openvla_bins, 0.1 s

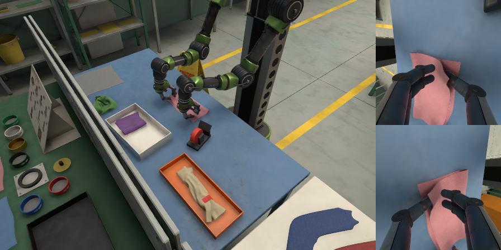R -100 -177 1441, 44 40 80, 71 -71 -4, 11, tips 0 -15 146, 12 13 146, -12 13 146. L 35 -64 1328, 41 36 84, -65 76 -1, 14, tips 0 16 145, 12 -15 146, -12 -14 146. Base. Camera 944, -3 -69 -72

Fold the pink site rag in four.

127 127 127 128 128 128 42 128 131 128 128 124 128 128 124 128 127 128 126 128 128 128 45 128 126 128 128 130 128 128 130 128 128 128 128
